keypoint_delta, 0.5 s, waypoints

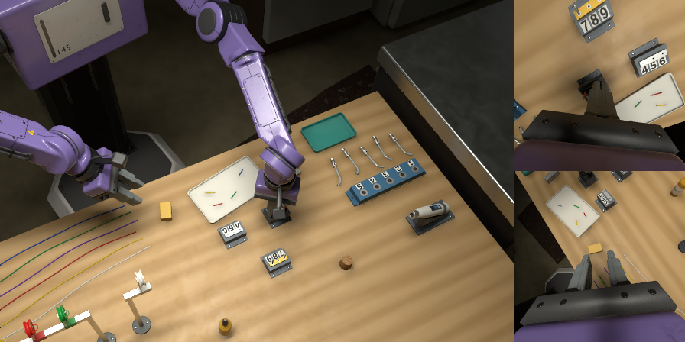R -215 1058 576, 58 82 2, 4 0 -100, 30. L 98 1146 586, -1 100 -7, -98 0 20, 2. Camera 1199, 4 86 52, 100 -5 0

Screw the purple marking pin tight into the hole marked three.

R500500500499499500499499500 L497500500490500490520500510
